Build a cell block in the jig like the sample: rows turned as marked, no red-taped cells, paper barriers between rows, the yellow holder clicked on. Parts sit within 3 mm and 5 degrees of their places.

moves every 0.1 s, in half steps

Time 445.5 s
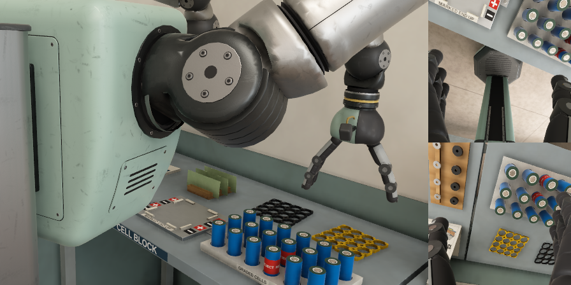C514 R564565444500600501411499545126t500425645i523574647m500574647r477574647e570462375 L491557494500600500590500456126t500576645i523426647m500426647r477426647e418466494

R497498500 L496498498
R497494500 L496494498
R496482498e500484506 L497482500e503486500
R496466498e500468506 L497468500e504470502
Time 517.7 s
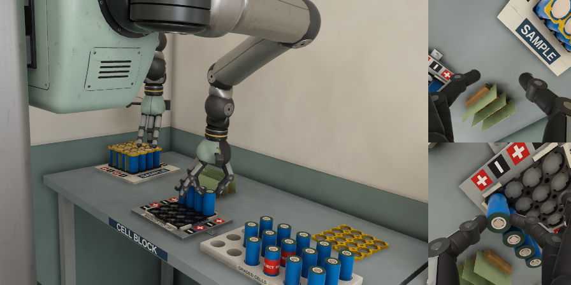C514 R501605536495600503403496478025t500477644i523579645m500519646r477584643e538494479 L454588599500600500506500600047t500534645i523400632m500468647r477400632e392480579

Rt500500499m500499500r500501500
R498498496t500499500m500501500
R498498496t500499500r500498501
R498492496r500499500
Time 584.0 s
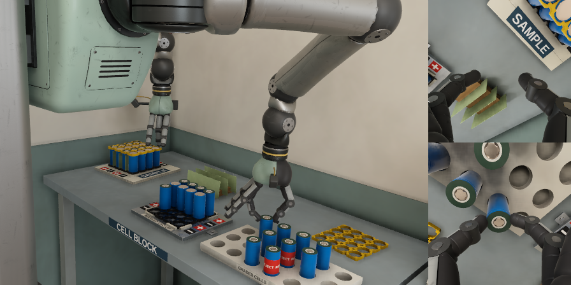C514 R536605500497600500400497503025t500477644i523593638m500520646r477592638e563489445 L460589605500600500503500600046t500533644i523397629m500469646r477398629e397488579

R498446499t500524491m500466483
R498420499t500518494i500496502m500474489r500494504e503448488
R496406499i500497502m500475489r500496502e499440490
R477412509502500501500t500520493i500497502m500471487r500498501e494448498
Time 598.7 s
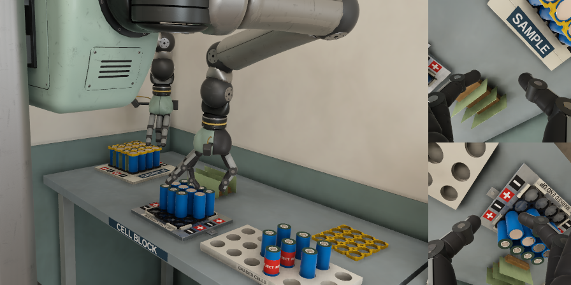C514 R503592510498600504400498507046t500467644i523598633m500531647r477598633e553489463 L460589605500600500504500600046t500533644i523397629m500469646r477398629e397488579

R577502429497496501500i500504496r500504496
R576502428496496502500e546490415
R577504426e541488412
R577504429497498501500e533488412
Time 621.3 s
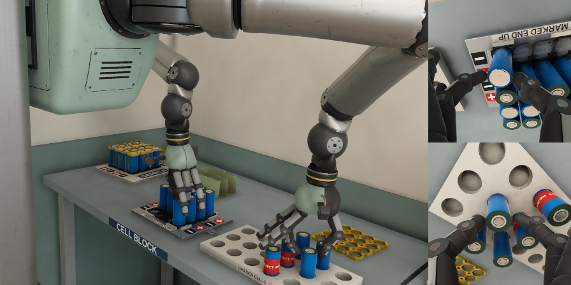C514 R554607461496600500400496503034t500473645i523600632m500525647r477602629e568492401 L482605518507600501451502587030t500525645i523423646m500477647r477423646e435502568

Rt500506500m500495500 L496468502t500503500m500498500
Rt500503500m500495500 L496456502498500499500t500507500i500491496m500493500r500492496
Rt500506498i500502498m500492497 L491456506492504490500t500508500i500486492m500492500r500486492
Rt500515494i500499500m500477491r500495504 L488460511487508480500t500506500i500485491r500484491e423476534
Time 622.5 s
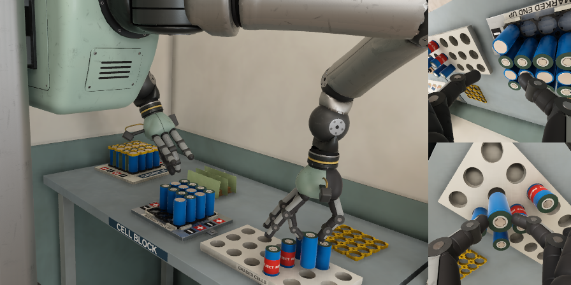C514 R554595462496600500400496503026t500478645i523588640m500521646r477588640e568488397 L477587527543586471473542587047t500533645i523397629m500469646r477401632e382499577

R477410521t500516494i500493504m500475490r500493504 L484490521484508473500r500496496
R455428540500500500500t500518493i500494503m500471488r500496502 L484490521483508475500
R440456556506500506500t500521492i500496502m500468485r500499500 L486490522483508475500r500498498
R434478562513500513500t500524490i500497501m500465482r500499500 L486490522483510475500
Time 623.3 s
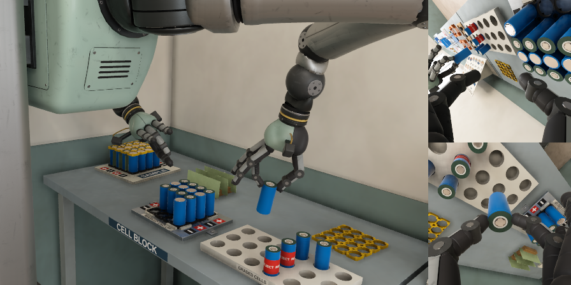C514 R533578481480596518402479501025t500478644i523578645m500521646r477580644e568484401 L471582535565554446506567574047t500533645i523398630m500469646r477401632e359501570

R460492536529500526500 L488490518483508475500
R460494536529500526500 L487490520483508475500
R462496533529500526500 L487490520483508475500
R463496531529500526500 L487488520483508475500
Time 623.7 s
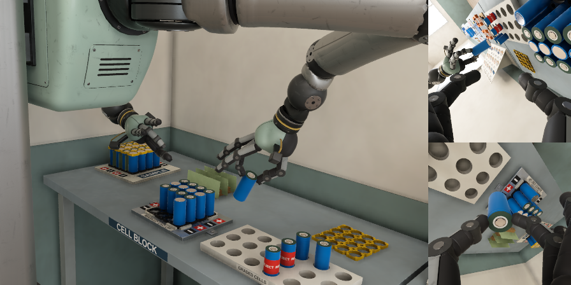C514 R524577489464587535407463495025t500478644i523577645m500521646r477578645e567489394 L469580539569536438521572566047t500533645i523398630m500469646r477401632e358503569

R465496532527502525500 L488488518484508473500
R465494532527502525500 L487486520486508474500
R466494530529500526500 L491484518485508476500
R464496529529500526500 L496482514485508479500
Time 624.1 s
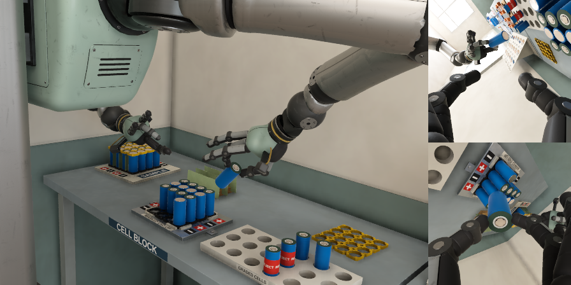C514 R515575498447567552417446485025t500478644i523577645m500521646r477578645e566495391 L466576544570512429542574553047t500533645i523398630m500469646r477401632e361509569

R463496531527500525500 L504486501486508481500
R462496533527500525500 L513490487489506483500
R462498533527502525500 L518496480495502490500
R460496532527502525500e499542528 L516498479498500496500
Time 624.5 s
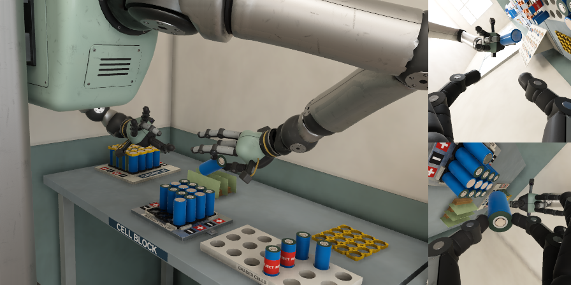C514 R507575505437547562427437474025t500478644i523577645m500521646r477578645e565504393 L468574544567499426552572546047t500533645i523398630m500469646r477401632e365514569

R458494532527500525500 L510498485
R455496535529500526500
R452496541527500525500
R450498544525500524500
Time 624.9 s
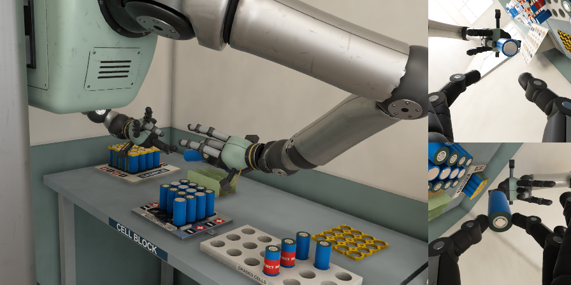C514 R497573514430517569442430459025t500478644i523577645m500521646r477578645e564515401 L470574541567498426553572545047t500533645i523398630m500469646r477401632e365516569

R453498543525502521500
R458498539520502518500
R464498534512500510500 L499498497
R471498526
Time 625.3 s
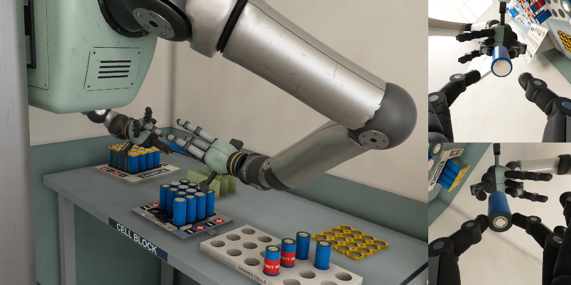C514 R487573524429498571451429449025t500478644i523577645m500521646r477578645e559528411 L470574542567498426552572545047t500533645i523398630m500469646r477401632e365516569

R484498514502502501500
hold
hold
R501498496
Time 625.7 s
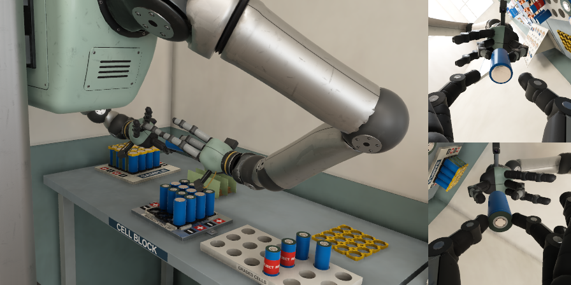C514 R485573526430498571451430449025t500478644i523577645m500521646r477578645e559529413 L470574542567498426553572545047t500533645i523398630m500469646r477401632e365516569

hold
hold
R501498496
R502500494 L501500496
hold
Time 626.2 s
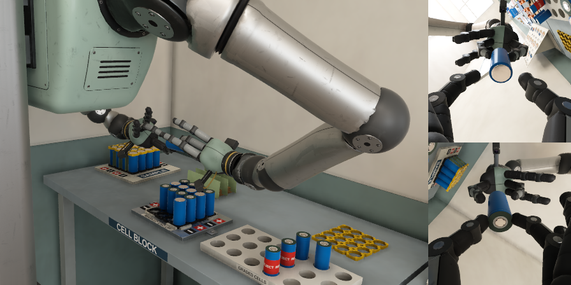C514 R486573525430498571451430449025t500478644i523577645m500521646r477578645e559529412 L470574542567498426553572545047t500533645i523398630m500469646r477401632e365516569

hold
hold
L508500491494502494500t500497500m500503500
L514504483490502489500t500495500m500505500
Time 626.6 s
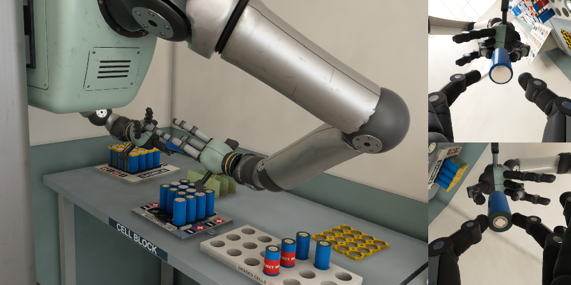C514 R486573525430498571451430449025t500478644i523577645m500521646r477578645e559529412 L471574540566494425555572543045t500532645i523398630m500470646r477401632e366517569

L511502486493502493500t500495500
L507498490t500495500m500505500
Lt500495500m500505500
Lt500495500m500505500
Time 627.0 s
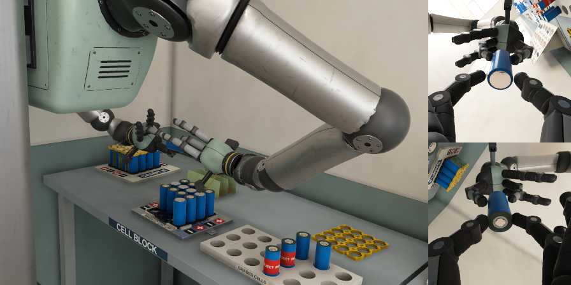C514 R486573525430498571451430449025t500478644i523577645m500521646r477578645e559529412 L473574539565491425557572541033t500527645i523398630m500476646r477401632e368521568

Lt500495500m500505500
Lt500495500m500505500
Lt500495499m500507498
Lt500486495i500502502m500521492r500499499
Lt500477490i500506505m500534483r500503502
Lt500474488i500508507m500537480r500505504
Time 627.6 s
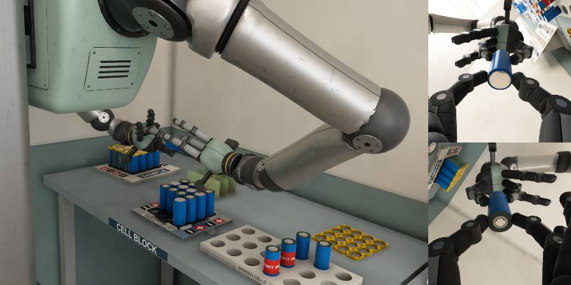C514 R486573525430498571451430449025t500478644i523577645m500521646r477578645e559529412 L473574539566491425557572541026t500523645i523400631m500479646r477403634e368521568

Lt500474488i500507506m500538480r500506504
Li500506505r500504503
Rt500519493m500469486 Lt500478491i500507505m500534484r500503502
R501498496t500507498m500489497 Lt500484494i500507505m500525489r500503502
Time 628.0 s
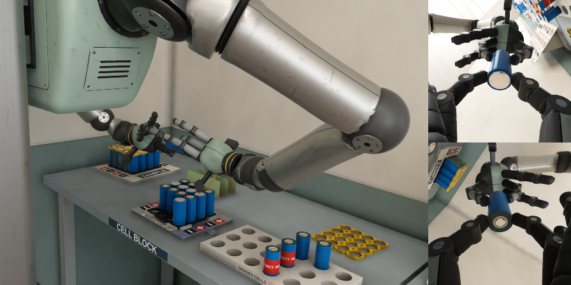C514 R486573525430498571451430449025t500478644i523577645m500521646r477578645e559529412 L473574539565491425557572541025t500522644i523408638m500479646r477411640e368521568

R502498494t500499500m500500501 Lt500489497m500518494r500502501
R504498493m500501500e503494502 Lr500499500
R510500488 L499498497502500501500i500501500
R525500473498500499500t500500499m500500499 L497500493508498505500e501478510
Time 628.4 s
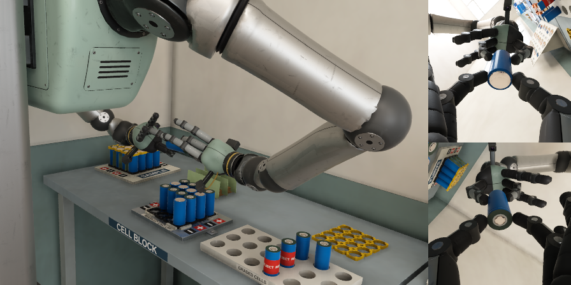C514 R487573524430498571451430449029t500476645i523577645m500523647r477578645e559528412 L473574539566491425556572541027t500523645i523413641m500479646r477414642e368520568

R540502457495500497500t500497500i500502499m500502500r500502499 L496504488516498513500
R555504448487498487500t500493500i500513493m500507500r500512494 L495502482521496519500t500487496i500496498r500502501
R564506446478498479500t500491500i500516491m500508500r500514492 L494504480526496522500
R563508450473500475500i500516490r500514492 L493504481528496523500
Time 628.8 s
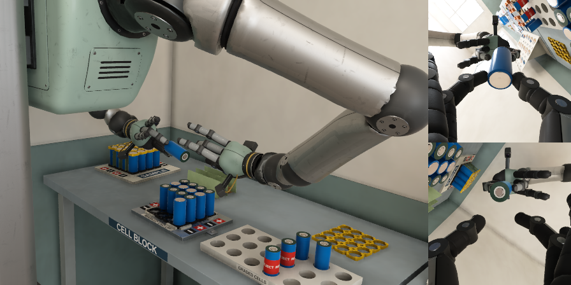C514 R498574514430511571444430456038t500472645i523587641m500528647r477587640e563518401 L472576536568511427546571553027t500523645i523415643m500479646r477414642e365510571

R557512456473500475500i500513491r500513491e515434462 L495504482527496525500r500503501
R553512463474500474500i500510492r500511492e511442476 L494504484529496526500
R551510466471498474500e509446479 L495502485529496526500r500503501
R548510467471498474500i500504497e507452485 L495502485530496524500r500504502
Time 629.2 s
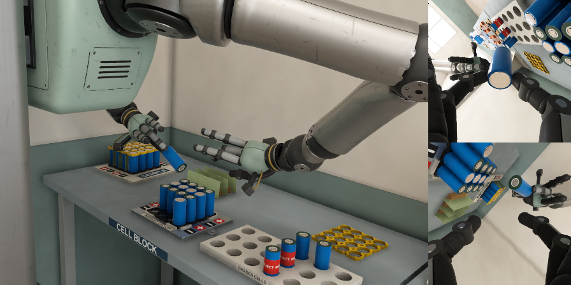C514 R511578506435539566431434470046t500467644i523600631m500531647r477600631e565505394 L471578533565539435531565570027t500523645i523414642m500479646r477418643e361502571

R545510467471500474500r500502498 L496502483528496523500r500505502
R545510467471500474500i500501499 L495502485527496525500
R544508469472498473500r500502498 L497504486527496525500
R543510471472498473500r500503497 L498506484527496525500
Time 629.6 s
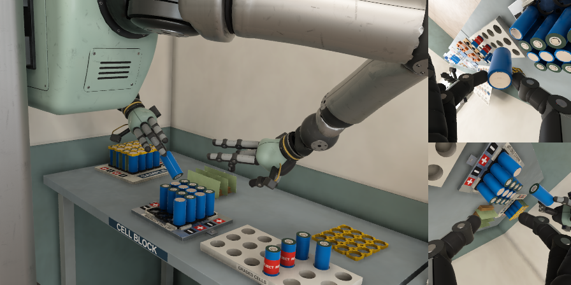C514 R520581499444560556420443482046t500467644i523602630m500531647r477600631e566497391 L470580530559560446519555582027t500523645i523414642m500479646r477422645e361498572

R543510471471500474500 L500506486529496526500
R543510471471500474500 L500506486530496524500
R543510471471500474500 L498508484528496523500
R543510471473500475500e508472536 L498508484527496525500e580480523
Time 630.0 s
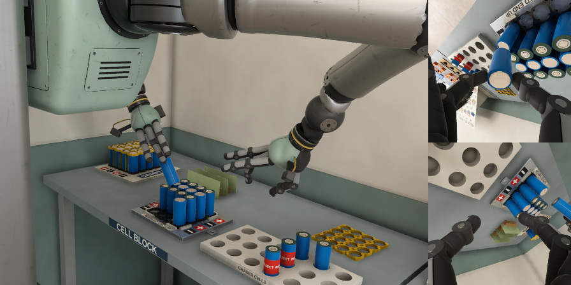C514 R532584492460583539409459494046t500467644i523602629m500531647r477600631e567491394 L470582527546582465506536593027t500523645i523414642m500479646r477423645e371495575

R544512469472500473500 L500510486527496525500
R548512467472498473500 L502512487527494525500
R549514465471498474500 L500516488528494523500
R552516464471500474500 L503520488528496523500t500486495m500521492
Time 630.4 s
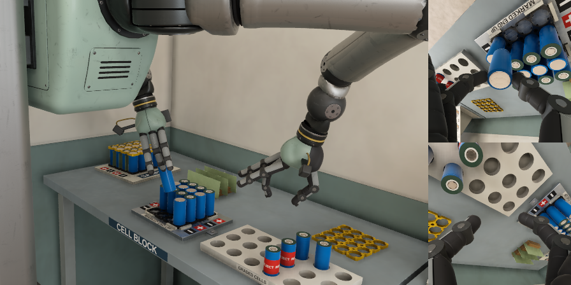C514 R543587484478595520403477500046t500467644i523602629m500531647r477600631e568486402 L470586526531594486498516599027t500523645i523414642m500479646r477423645e393492579

R555518459471500474500 L503528488525498521500t500485495m500523491
R563520455475500476500e502484537 L507546493516498513500t500482494m500526489
R568524454480500480500e501492524 L507564497
R557538461487500487500 L503560499
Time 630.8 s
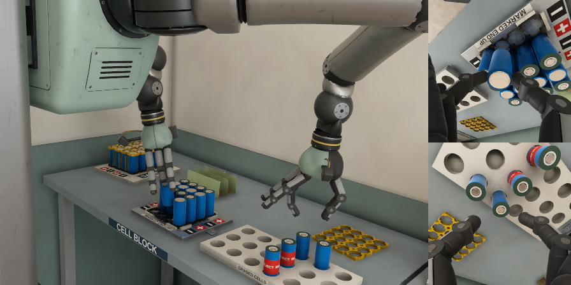C514 R558592474494600502400494503046t500467644i523602629m500531647r477600631e569484408 L472596525521598498495503600026t500523645i523414642m500479646r477423645e412496577

R538548470 L502542501
R519548481 L500520500
R507538493
R499522497
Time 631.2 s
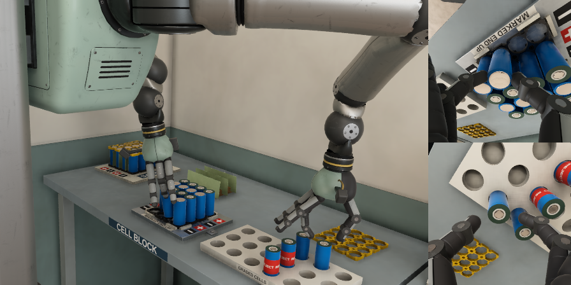C514 R564602470496600500400496503046t500467644i523602629m500531647r477600631e569489408 L472602525521598498495503600026t500523645i523414642m500479646r477423645e412500576

L498498499
R496498499
hold
hold
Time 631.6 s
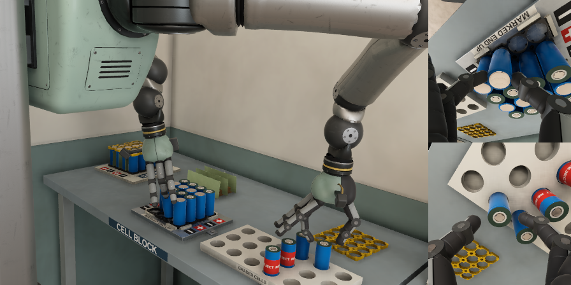C514 R564603470496600500400496503046t500467644i523602629m500531647r477600631e569489409 L472602525521598498495504600026t500523645i523414642m500479646r477423645e412500576

hold
R497498501
R496496502 L496496499
hold
L497498501
hold
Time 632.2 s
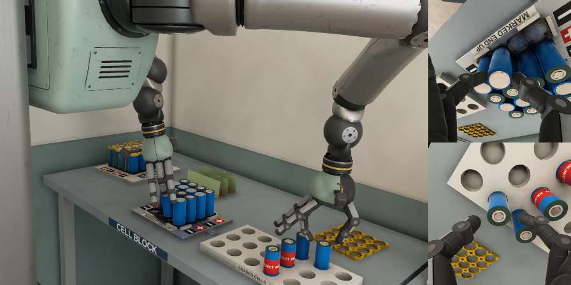C514 R564603471496600500400496503046t500467644i523602629m500531647r477600631e569489409 L472602525521598498495504600026t500523645i523414642m500479646r477423645e412500576

hold
L503504499
L506508502498500499500
L503508499
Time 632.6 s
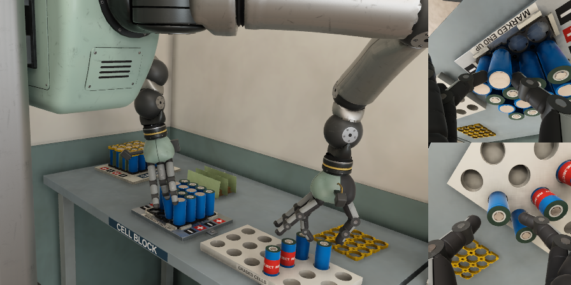C514 R564603471496600500400496503046t500467644i523602629m500531647r477600631e569489409 L473603525521598497495504600026t500523645i523414642m500479646r477423645e412501576

L498506499
L494504498
L493500500500500500500
L497498498501500506500
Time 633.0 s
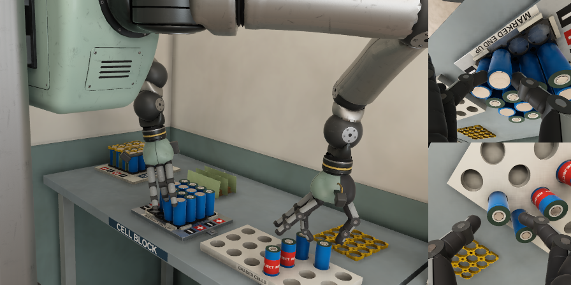C514 R564603471496600500400496503046t500467644i523602629m500531647r477600631e569489409 L472605525521598497495504600026t500523645i523414642m500479646r477423645e412501576

L502500497502500511500
L510500495504500517500e562490485
L515500495505500518500t500486495m500523491r500501500e570488481
L509498497504500512500t500488496m500519493e546490487
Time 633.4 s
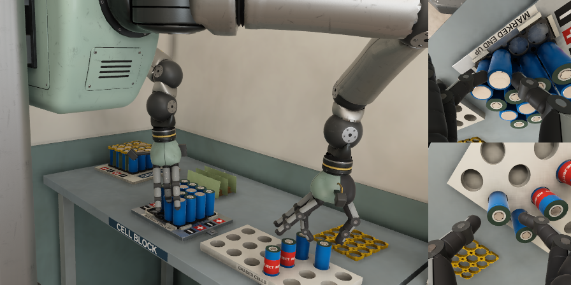C514 R564603471496600500400496503046t500467644i523602629m500531647r477600631e569489409 L475605524509600500495501600026t500523645i523414642m500479646r477423645e423500573

hold
Lr500499500
hold
hold
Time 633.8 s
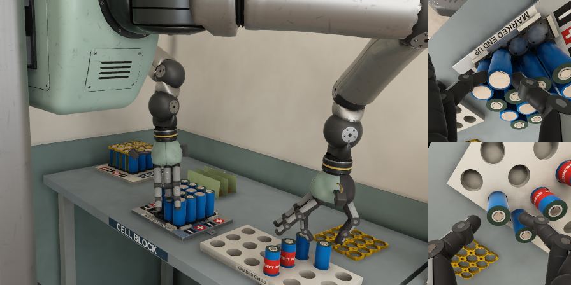C514 R564603471496600500400496503046t500467644i523602629m500531647r477600631e569489409 L475605524508600500495501600026t500523645i523414642m500479646r477422645e425499573

hold
R498508499t500503500m500496500r500502498 L499498497t500494498i500499499m500510497
R496516499t500504500m500495500 Lt500500499i500499500m500501500
R496514499m500495500e499518504 L498498496t500501500m500499500
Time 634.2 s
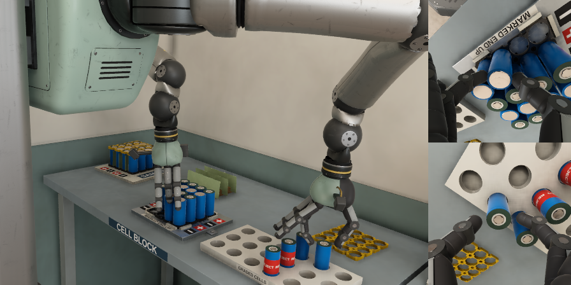C514 R564606471496600500400496503041t500469645i523602629m500528647r477600632e569490409 L475605524508600500495500600029t500524645i523414642m500478647r477422645e426499573

R496508499t500504500m500495500e499518504 L498496496i500499499
R498502499t500504500m500495500e499510504 L497490498t500501500m500499500
Rt500504500m500495500e499506504 L497484501r500498499
Rt500504500m500495500 L497472501t500505500m500496500r500497499
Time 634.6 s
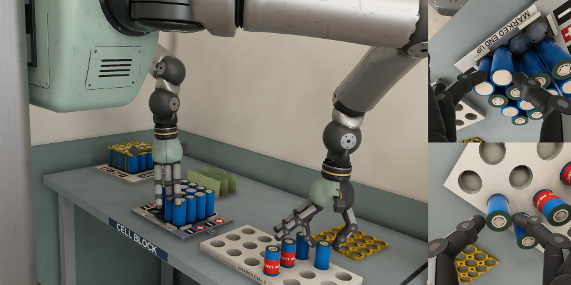C514 R564606471496600500400496503032t500473644i523602629m500523647r477600632e569492409 L475603524508600500495500600031t500525645i523414642m500477647r477422645e426498573

Rt500504500m500495500 L497460501498500499500t500508500i500491494m500492500r500487493
Rt500501501m500499500 L494458506491500492500i500488491r500486492
Rt500508498i500498502m500486495r500501499 L491462511484500485500i500489492r500484490
Rt500518493i500495504m500472487r500499501 L489468514480502482500i500491493r500488491
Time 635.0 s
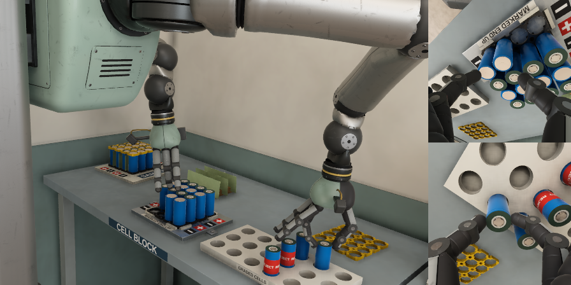C514 R564606471496600500400496503027t500475645i523602630m500520646r477599632e569493409 L474594525516598492496509599046t500532645i523403634m500469647r477406636e416494576

Rt500525489i500494505m500462479r500496504 L487472516479502481500i500494495r500490492
R497496501t500525489i500494505m500464480r500494505 L490478515478502479500
R498490499t500525489i500494505m500463480r500493505 L490480515478502479500i500499499r500496497
R498466499t500523491i500493505m500466483r500493505 L487482516478502479500i500497497
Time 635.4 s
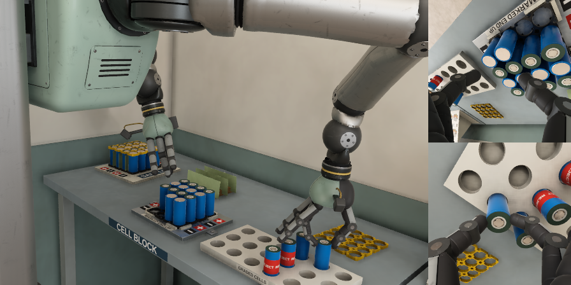C514 R563605471496600500400496503025t500477644i523594636m500519646r477592638e569492408 L473589528530592475500526597047t500533645i523400632m500469647r477398629e393494579

R498442499t500516494i500493504m500474489r500494504 L489484517478504479500
R497416501t500511497i500493504m500482494r500494504 L488486518478502479500
R491404503t500513496i500493504m500478492 L488488518478502479500
R472412518t500516495i500493504m500474489e498450513 L489490517478502479500
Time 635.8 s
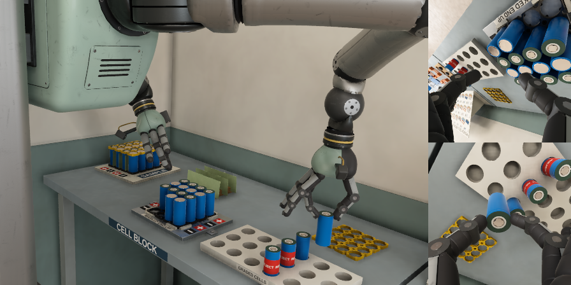C514 R563589471496600501400496503026t500476644i523587640m500520646r477587641e569486404 L471586531542582462506539592047t500533645i523400632m500469647r477398629e374496576

R449428534t500519493i500493504m500470486 L489490517478502479500
R432454546504500505500t500522492i500493503m500467484 L488490518480502480500
R422478550511500512500t500524490m500465481 L491490518480502480500
R428488544519500519500t500525489i500497502m500463480r500501499 L490490515477502480500
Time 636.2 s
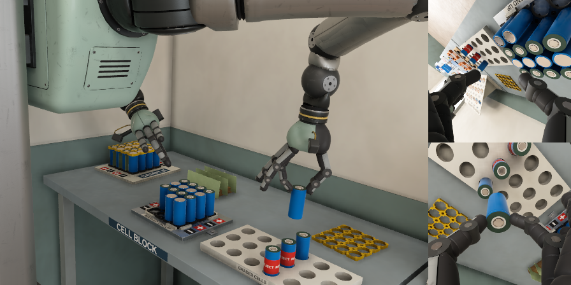C514 R547579482491599506400491502025t500476644i523578644m500519646r477586642e569480409 L469584536554566447516554583047t500533645i523400632m500469647r477398629e364498573

R437490538525500524500i500499501 L491488513477502480500
R445492533529500526500r500500499 L491488513480502480500
R450494529529500526500r500498501 L491490513480502480500
R453494529528500527500r500496502 L492490516478502479500
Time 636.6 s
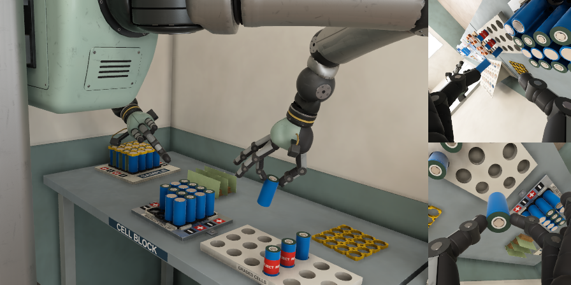C514 R535577490473593525404472499025t500477644i523578645m500519646r477585642e569485403 L468581539562547437526563573047t500533645i523400632m500469647r477398629e360501571

R455492528529500526500r500495503 L492490516478502479500
R455494528527500525500 L489490517478502479500
R456494527527500525500 L490488515478502479500
R458496525529500526500 L492488516478502479500e515520503
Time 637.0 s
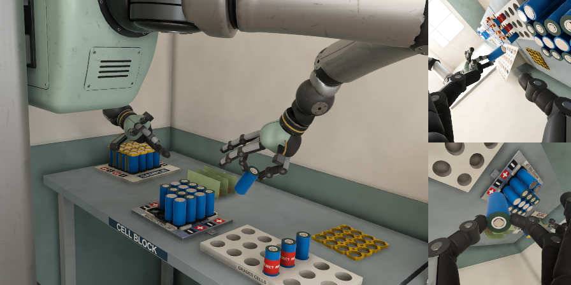C514 R524576497456579543411455491025t500477644i523578645m500519646r477580644e567491396 L466578543566525430538569561047t500533645i523400632m500469647r477398629e360505570

R459496523529500526500 L495486516480502480500e513520502
R459496523527502525500 L502482508480502482500
R458496525527502525500 L507484500480502482500
R458496525529500526500 L513490492482502484500
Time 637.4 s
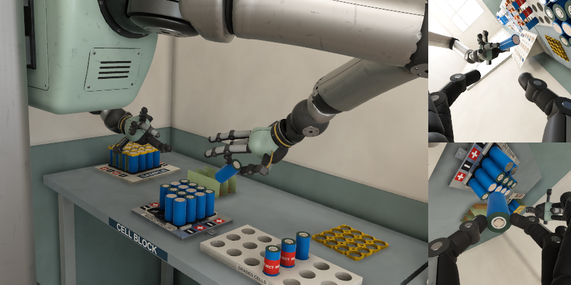C514 R515575503443559557421442481025t500477644i523578645m500519646r477580645e566498393 L467575545567505426549572549047t500533645i523400632m500469647r477398629e362510570

R458496525529500526500 L514496485487500487500
R456496527527500525500 L514498483492500490500
R454496527527500525500e496542524 L514496483
R451496528527502525500e494546527 L508498488498500499500
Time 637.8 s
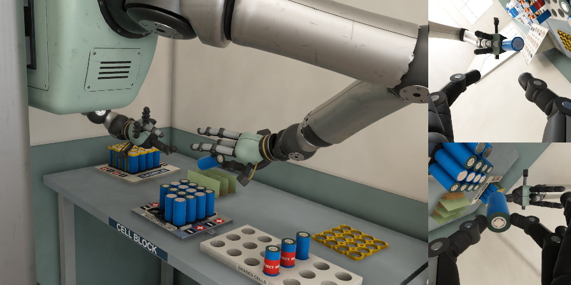C514 R505574510433534566433433468025t500477644i523578645m500519646r477580645e565507395 L470574542567497426553571545047t500533645i523400632m500469647r477398629e365516569

R447496530529502526500
R447496534527500525500 L499498497
R446496536525500524500
R449498538524502522500
